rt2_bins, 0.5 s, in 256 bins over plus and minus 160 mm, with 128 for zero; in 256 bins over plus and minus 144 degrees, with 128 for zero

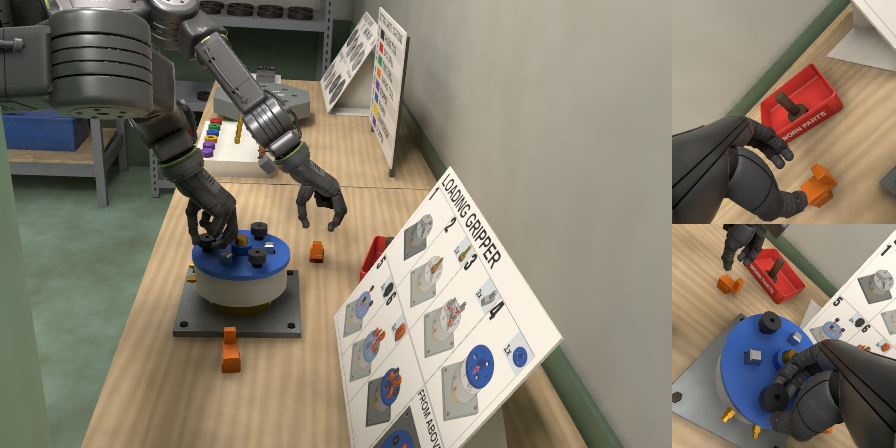R 442 0 978, -17 2 -98, 98 -11 -17, 18, tips 7 25 103, 20 57 105, 5 53 103, -8 36 48, -18 35 43. L 623 156 936, 0 1 -100, -100 9 0, 32, tips 13 -17 104, 20 -61 105, 6 -62 105, -8 -34 56, -18 -33 50. Base. Camera 538 -915 1447, 10 90 -43, 99 -7 7

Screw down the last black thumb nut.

0 127 129 129 128 128 166 190 117 118 130 130 134 130 128 130 128 128 127 129 128 128 128 128 129 128 128 128 128 153 128 128 128 128 128 128 128 128 128 128 128 128 128 128 128 128 128 128
